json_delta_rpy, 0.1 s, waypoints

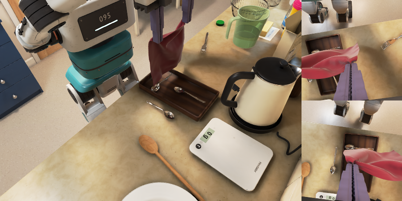R 376 56 254, 2 0 -100, -13 99 0, 2. L 358 214 252, 1 0 -100, -12 99 0, 2. Base. Camera 836 -350 672, -51 39 -77, 66 75 -5

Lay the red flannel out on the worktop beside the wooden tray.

{"right": {"position": {"x": -14.0, "y": -78.7, "z": 9.4}, "rotation": {"roll": -0.2, "pitch": 0.5, "yaw": -0.3}, "grip": 0.00}, "left": {"position": {"x": -16.4, "y": -78.7, "z": 11.5}, "rotation": {"roll": 0.0, "pitch": 0.3, "yaw": 0.0}, "grip": 0.03}, "base": {"forward": -0.3, "left": 0.0, "turn_left": 0.0}}
